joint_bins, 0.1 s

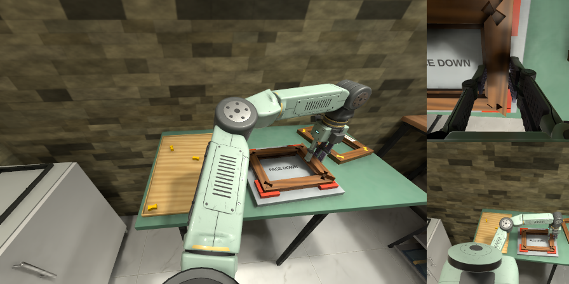R joints 15 111 95 72 69 92 -85, 596 -479 70, 1 0 -100, -4 -100 0, 33. Torso joints 618. Base. Camera 241 -16 489, 77 -15 -62, -19 -98 0

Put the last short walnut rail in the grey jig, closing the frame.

127 127 129 130 129 126 127 51 128 128 128 128
